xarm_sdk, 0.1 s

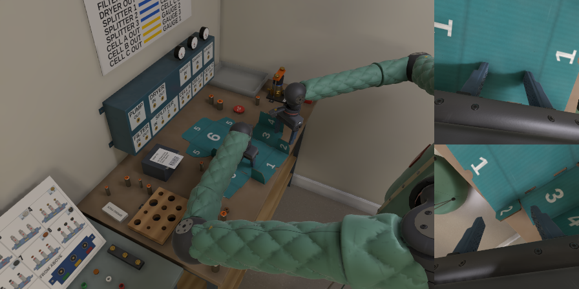R 599 -347 96, 2 9 -100, 94 -35 -1, 78. L 688 -197 17, 0 -31 -95, -100 2 0, 60. Camera 232 676 1034, 41 -60 -69, -81 -58 1
right.set_servo_cartesian([598.8, -347.3, 96.3, -179.6, -5.1, 69.7])
right.set_gripper_position(603)
left.set_servo_cartesian([687.9, -197.0, 17.1, -179.9, -17.8, -91.0])
left.set_gripper_position(464)

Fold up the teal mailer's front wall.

right.set_servo_cartesian([597.2, -353.4, 95.8, -181.7, -4.6, 83.4])
left.set_servo_cartesian([686.5, -198.7, 6.5, -179.9, -18.0, -91.0])
left.set_gripper_position(465)
